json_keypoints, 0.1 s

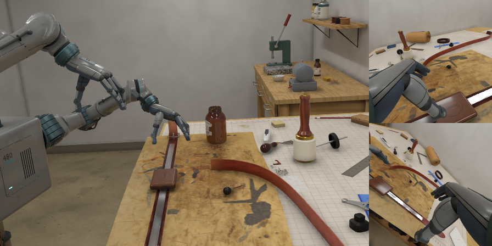R 433 0 344, 0 0 -100, 93 36 0, 93, tips 15 -10 122, 21 103 119, 4 105 123, -13 105 119, -28 101 98. L 472 334 144, 22 -46 -86, -95 -32 -7, 93, tips 15 9 122, 21 -103 119, 4 -104 123, -12 -104 120, -28 -100 99. Camera 996 -878 581, -35 89 -28, 94 34 -8
{"right": {"points": [432.6, -0.3, 464.4, 379.8, -20.6, 344.3, 485.3, 20.2, 344.4], "thumb": [14.8, -9.7, 122.0], "index": [21.3, 103.4, 119.1], "middle": [3.9, 105.1, 122.9], "ring": [-12.6, 105.4, 119.5], "little": [-28.4, 101.5, 98.4]}, "left": {"points": [446.4, 389.9, 246.8, 418.7, 316.2, 140.0, 525.7, 352.2, 147.3], "thumb": [15.0, 9.0, 122.3], "index": [21.2, -102.7, 119.3], "middle": [4.2, -103.6, 123.3], "ring": [-12.2, -103.9, 119.8], "little": [-27.9, -100.4, 99.0]}}

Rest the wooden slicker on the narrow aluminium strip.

{"done": true}
